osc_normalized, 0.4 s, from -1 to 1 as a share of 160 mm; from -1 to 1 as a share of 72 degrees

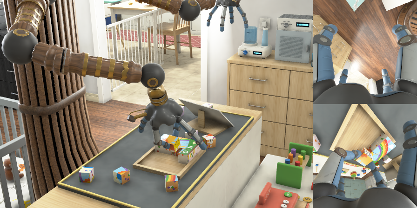R 665 -375 111, 7 33 -94, 20 92 34, 36, tips 0 -28 179, 131 0 169, 0 27 179, -132 0 168. L 575 755 290, 0 0 -100, 0 -100 0, 195, tips 0 110 179, 110 0 179, 0 -110 179, -110 0 179. Base. Camera 1180 -1656 801, -38 85 -37, 92 39 -4

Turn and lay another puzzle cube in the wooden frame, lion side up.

[-0.002, 0.030, -0.006, 0.017, -0.003, 0.067, 0.78, 0.000, 0.000, 0.000, 0.000, 0.000, 0.000, 0.000, 0.000, 0.000, 0.000, 0.000, 0.000, 0.002, 0.000, -0.001, 0.000, 0.000, 0.000, -1.00, 0.000, 0.000, 0.000, 0.000, 0.000, 0.000, 0.000, 0.000, 0.000, 0.000, 0.000, 0.000, 0.000, 0.000, 0.000]
